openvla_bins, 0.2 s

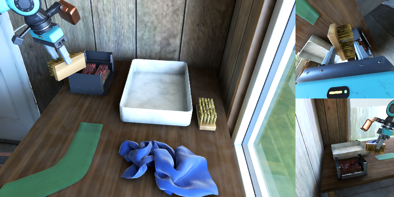R -300 -140 822, 19 64 75, -83 -30 47, 57. Base. Camera 587, 3 -81 -59

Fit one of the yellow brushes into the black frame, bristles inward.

132 119 136 129 150 146 110 128 128 128
